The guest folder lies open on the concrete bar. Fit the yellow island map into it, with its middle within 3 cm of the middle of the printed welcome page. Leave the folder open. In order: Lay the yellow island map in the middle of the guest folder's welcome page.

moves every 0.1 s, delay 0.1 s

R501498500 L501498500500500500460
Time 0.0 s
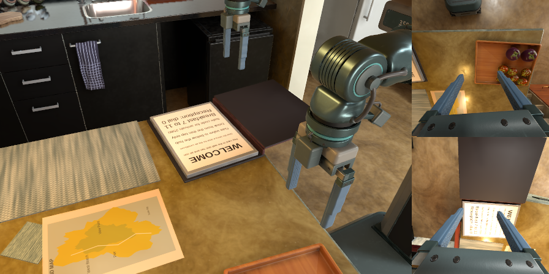C538 R523608475500600500544500410080e547545479 L545608339500600500544500410080e568545351

R500498505500500501500 L496498501498502501500
R499498512500501502500 L489498503495506502500
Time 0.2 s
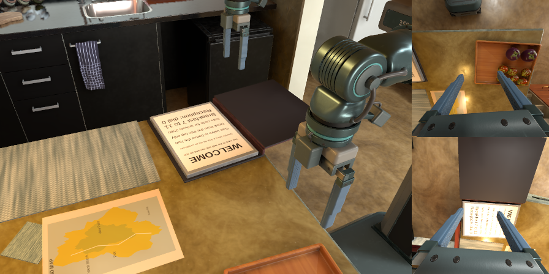C538 R522608476500600500544500410080e547545480 L544608339500600499543499410080e567545351

R497498520500503503500 L482497506492509502500
R496498526501503503500 L475496508489512503500
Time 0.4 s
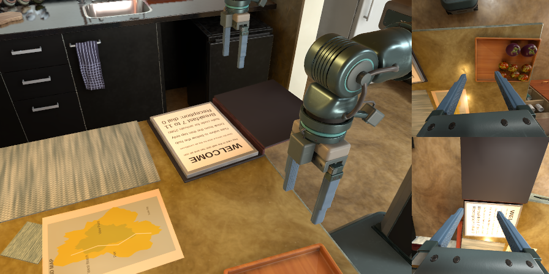C538 R522608480498600500542501409080e547545483 L540607340498600494537495407053e565545355

R495498529501503503500 L471494508487514504500
R496498529501504504500 L471493508487514504500
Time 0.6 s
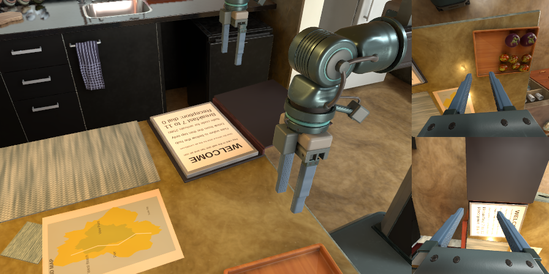C538 R520608486496600501540502409080e547545488 L534607341495599485527487405040e561545361

R497497530501504504500 L471492508487514504500
R497497529501503504500 L471490508487514504500
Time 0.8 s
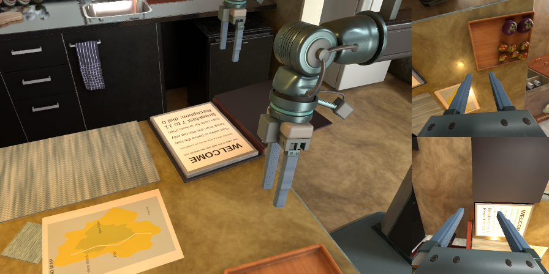C538 R519607492493600501537504407080e548545493 L527605343490597476518478404040e557545367

R498497529501503504500 L471489508487514504500
R498497529501504504500 L470488508488514504500
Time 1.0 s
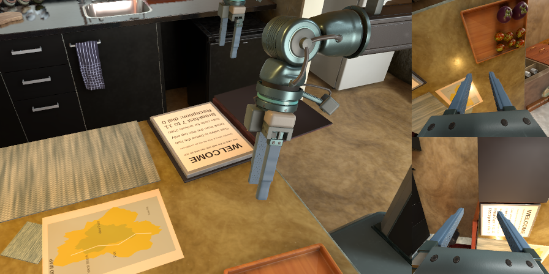C538 R518607500489599502534506406080e549545498 L519603345484593466506467406040e555545373

R499497529501504504500 L470487509488514504500
R499497529501503504500 L471485508487514504500
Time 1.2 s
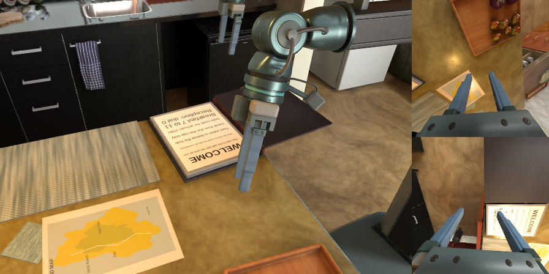C538 R517607504487599503532507406080e550545502 L514601346479590462500461408040e552545378

R500497529501503504500 L471484509487514504500
R501497528501503504500 L471483509488514504500
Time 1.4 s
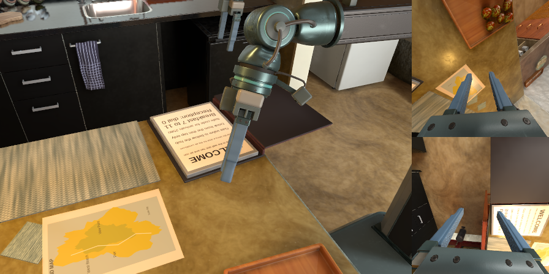C538 R517607511485599504530508405080e551545507 L507598348473585456491452413040e549545383

R502496528501504504500 L470482510488515505500
R502496527501504504500 L470481509487514504500
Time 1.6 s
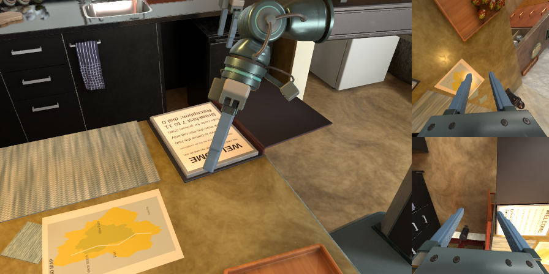C538 R517606517482598504527509404080e553545512 L501595350465580452483444419040e547545386

R502496527501503504500 L470481509487514504500
R503496528501503504500 L470480509487514504500
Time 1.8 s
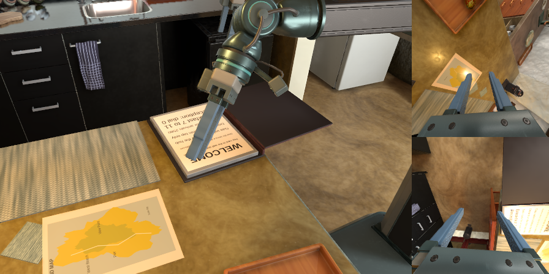C538 R517606523479598505524511404080e554545516 L494592352458574448477436427040e545545390

R503496527501503504500 L471480510488514504500
R504496527501504504500 L471479511488514504500
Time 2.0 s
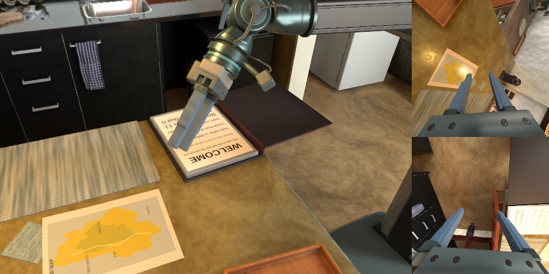C538 R517606529476597506522512403080e556545521 L487588354451568446471429436040e543545393

R504496527501504504500 L470478510487514504500
R505496527501503504500 L470478510487515504500
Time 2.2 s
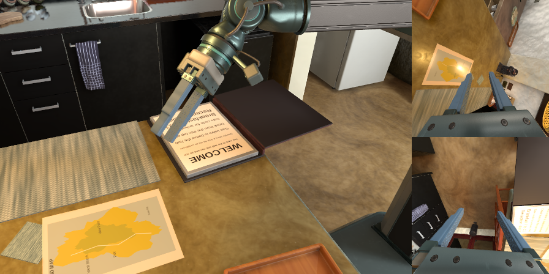C538 R517605535474596507519513403080e558545525 L480584356444562445467422446040e541545395

R506495527501503504500 L470478511488515505500
R506495526501504504500 L471478511488514505500
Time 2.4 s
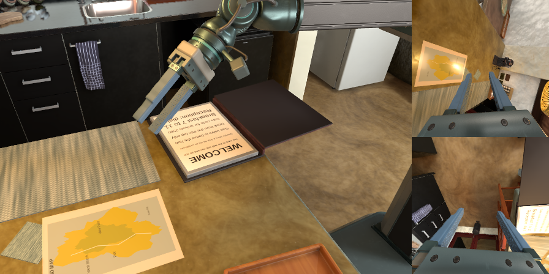C538 R518605541471595509516514402080e560545529 L473580358436555447464417457040e539545396

R506495523501503504500 L475480510489512504500
R505496517501502503500 L481484507491510503500
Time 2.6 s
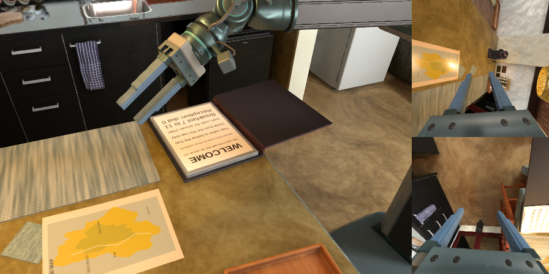C538 R519604546469594510513514402080e562545533 L467576361430549449462413468040e536545397

R504497510 L490489504495506502500
L497494500
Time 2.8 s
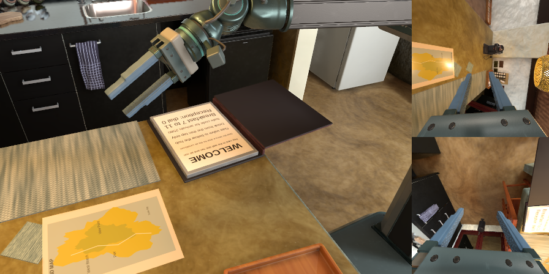C538 R519604548468594510512515402080e563545535 L464574362427546450462411474040e536545397

hold
R501498499 L502498499500500500500
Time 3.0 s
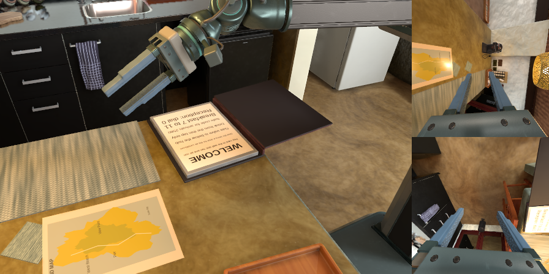C538 R519604549468594510512515402080e563545535 L464574362426546450462411474040e535545397

hold
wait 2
R502500499 L502500499
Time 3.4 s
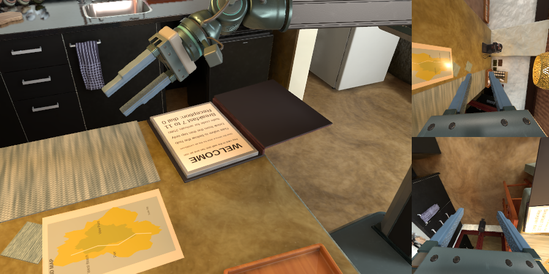C538 R519604549468594511512515402080e563545535 L464574362426546450462411474040e535545397

R502504499e500506499 L502504499e500506500
R501509500e500511499 L502508499e500511500
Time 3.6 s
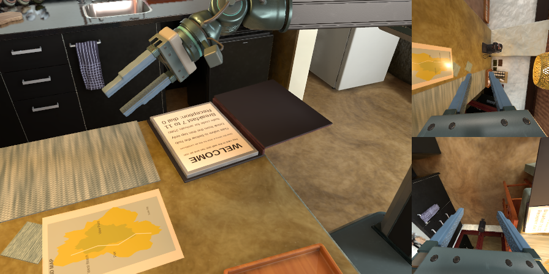C538 R520605548468594511512515402080e563546535 L464575362426546450462411474040e535546397

R501513500e500515500 L501513499e500515500
R502517500e500519499 L501517500e499519500
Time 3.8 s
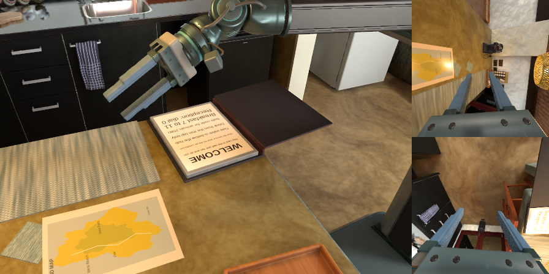C538 R519608549468594511512515402080e563549535 L464578362426546450462411474040e535549397

R502520499e500521499 L502520500e499521500
R502524499e498522500 L502523499e499522499
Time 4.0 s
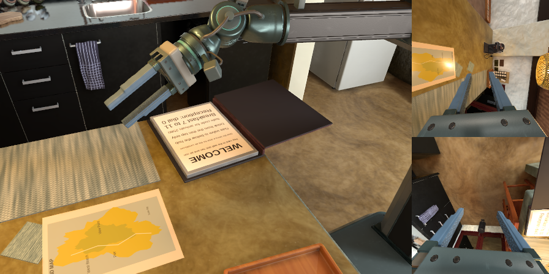C538 R519613549468594511512515402080e563553535 L464582362426546450462411474040e535553397

R501527499e496522501 L502527499e498522498
R501526500500501501500e497522501 L502526499e498522499
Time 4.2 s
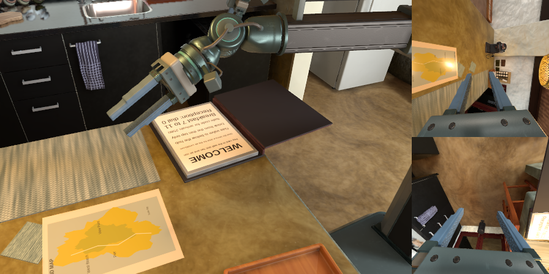C538 R519618548469595510512515402080e563558535 L464588362427547451461412474040e535558397

R501526500e498522500 L501524500e499522500
R502525500e500522500 L501522500e499522500
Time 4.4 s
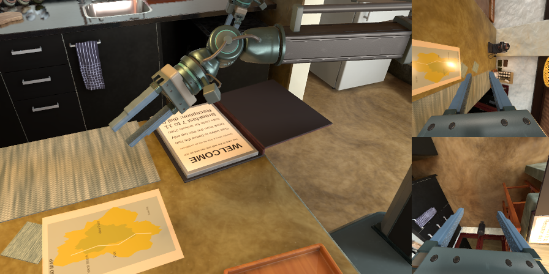C538 R519623549469595510512514402080e563563535 L464593362427547451461412474040e535563397

R502526499e499522500 L502523500e499522500
R502525499e499522500 L502523499e500522499
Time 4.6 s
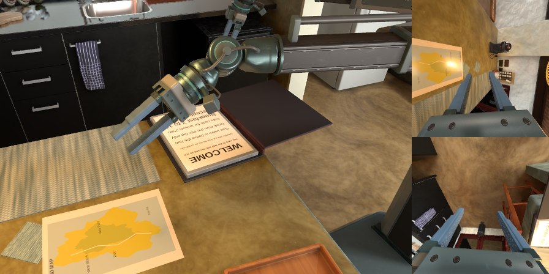C538 R519628549469595510512514402080e563568535 L464598362427547451461412474040e535568397

R501526499e499522500 L502523499e499522499
R501526500e499522500 L501522499e499522500
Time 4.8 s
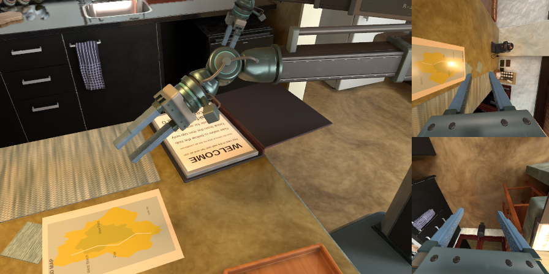C538 R519633548469595510512514402080e563573535 L464603362427547451461412474040e535573397

R501526500e499522500 L501523500e499522500
R502526500e499522500 L502523500e499522500
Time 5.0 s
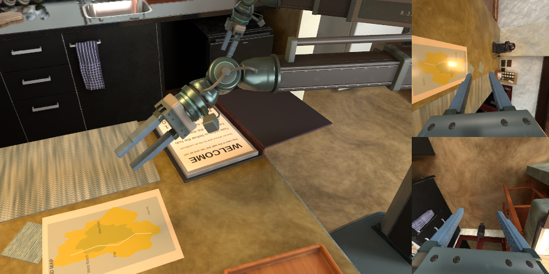C538 R519638549469595510512514402080e562578535 L464608362427547451461412474040e535578397

R502526499e499522500 L502523499e500522500
R502526499e499522500 L502523499e499522499
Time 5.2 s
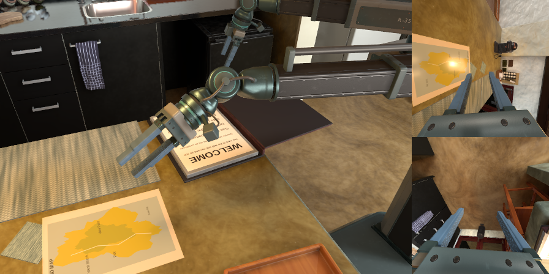C538 R520643549469595510512514402080e563583535 L464613362427547451461412474040e535583397

R501526499e499522500 L501523499e499522499
R501526500e499522500 L501523500e499522500
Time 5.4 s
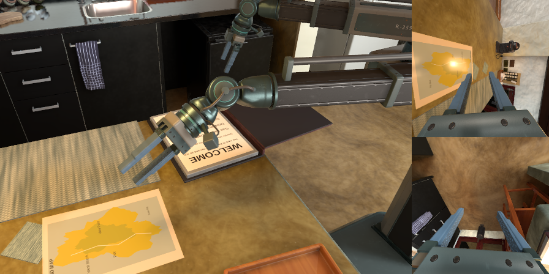C538 R520648548469595510512514402080e563588535 L464618362427547451461412474040e535588397

R501525500e499522500 L501522500e499522500
R501525500e500522500 L502522500e500522500
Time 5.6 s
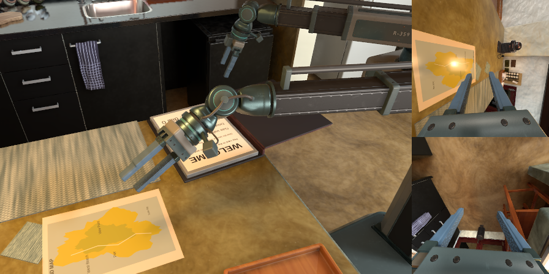C538 R519653549469595510512514402080e563593535 L464623362427547451461412474040e535593397

R501525499e499522500 L502523499e500522499
R501526499e499522500 L502524499e499522499
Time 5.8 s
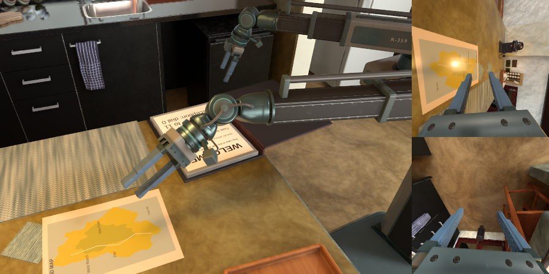C538 R519658549469595510512514402080e563598535 L464628362427547451461412474040e535598397

R502526499e499522500 L501523499e499522499
R502525500e500522500 L501522500e499522500
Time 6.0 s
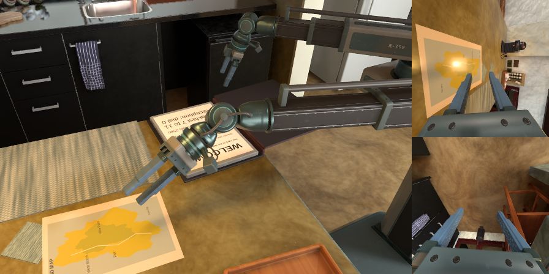C538 R519663548469595510512514402080e563603535 L464633362427547451461412474040e535603397

R501526500e499522500 L501523500e499522500
R501526500e498522500 L502523500e499522500
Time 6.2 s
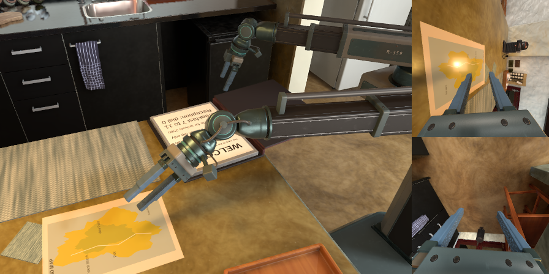C538 R520668549469595510512514402080e563608535 L464638362427547451461412474040e535608397

R501525499e499522500 L502523499e500522500
R502523499e501522499 L501520499e500522500
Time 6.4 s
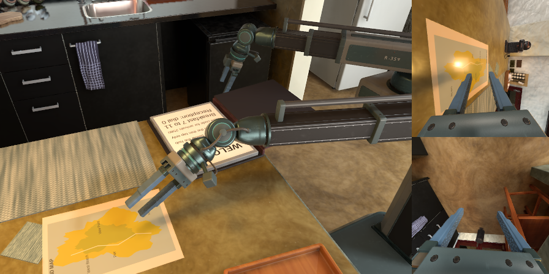C538 R519673549469595510512514402080e563613535 L464643362427547451461412474040e535613397

R501520499e503522498 L501517499e501522500
R501515500e502518499 L502513500e501518501
